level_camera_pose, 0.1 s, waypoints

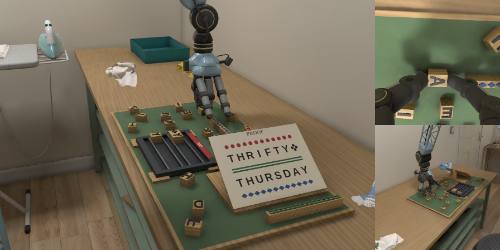R 54 441 1126, 2 100 -4, 34 -5 -94, 27, tips 0 -26 176, 30 122 160, 0 25 179, -30 124 158. Camera 484, 0 41 91, 100 -1 0
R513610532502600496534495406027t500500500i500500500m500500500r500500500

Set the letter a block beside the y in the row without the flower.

R513610532501600495535495406012t500502499i500499500m500496498r500497502
